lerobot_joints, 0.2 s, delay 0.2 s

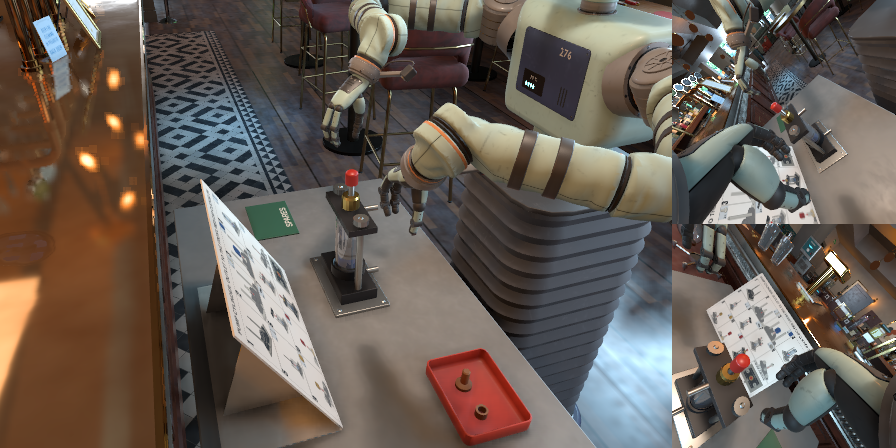R joints 80 52 -67 116 84 -87 90, 471 -67 321, 0 1 -100, 94 34 1, 38, tips 12 14 104, 20 65 106, 6 64 105. L joints 62 68 -52 98 133 -78 -21, 470 208 302, 0 0 -100, -17 99 0, 47, tips 13 -9 104, 20 -69 105, 5 -69 106. Torso joints 350. Base. Camera 783 818 750, -26 -78 -56, -95 31 1
{"right_j1.pos": 80.3, "right_j2.pos": 52.4, "right_j3.pos": -67.4, "right_j4.pos": 115.8, "right_j5.pos": 83.6, "right_j6.pos": -87.0, "right_j7.pos": 89.8, "right_grip.pos": 47, "right_thumb_x.pos": 12.5, "right_thumb_y.pos": 13.9, "right_thumb_z.pos": 104.4, "right_index_x.pos": 20.1, "right_index_y.pos": 64.6, "right_index_z.pos": 105.7, "right_middle_x.pos": 5.6, "right_middle_y.pos": 64.4, "right_middle_z.pos": 105.2, "left_j1.pos": 61.7, "left_j2.pos": 68.0, "left_j3.pos": -51.7, "left_j4.pos": 97.9, "left_j5.pos": 132.7, "left_j6.pos": -78.0, "left_j7.pos": -21.3, "left_grip.pos": 59, "left_thumb_x.pos": 12.6, "left_thumb_y.pos": -9.1, "left_thumb_z.pos": 104.5, "left_index_x.pos": 19.9, "left_index_y.pos": -69.2, "left_index_z.pos": 105.3, "left_middle_x.pos": 5.1, "left_middle_y.pos": -69.1, "left_middle_z.pos": 105.5, "t1.pos": 350.5, "forward.pos": 0.0, "left.pos": 0.0, "turn_left.pos": 0.0}

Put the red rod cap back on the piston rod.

{"right_j1.pos": 72.3, "right_j2.pos": 68.7, "right_j3.pos": -63.3, "right_j4.pos": 122.4, "right_j5.pos": 84.3, "right_j6.pos": -78.4, "right_j7.pos": 77.7, "right_grip.pos": 48, "right_thumb_x.pos": 12.6, "right_thumb_y.pos": 13.3, "right_thumb_z.pos": 104.4, "right_index_x.pos": 20.1, "right_index_y.pos": 65.5, "right_index_z.pos": 105.6, "right_middle_x.pos": 5.6, "right_middle_y.pos": 65.2, "right_middle_z.pos": 105.1, "left_j1.pos": 61.7, "left_j2.pos": 68.0, "left_j3.pos": -51.7, "left_j4.pos": 97.8, "left_j5.pos": 132.7, "left_j6.pos": -78.0, "left_j7.pos": -21.4, "left_grip.pos": 58, "left_thumb_x.pos": 13.3, "left_thumb_y.pos": -9.3, "left_thumb_z.pos": 104.5, "left_index_x.pos": 20.0, "left_index_y.pos": -68.6, "left_index_z.pos": 105.9, "left_middle_x.pos": 5.2, "left_middle_y.pos": -69.8, "left_middle_z.pos": 105.5, "t1.pos": 350.5, "forward.pos": 0.1, "left.pos": 0.2, "turn_left.pos": 0.0}
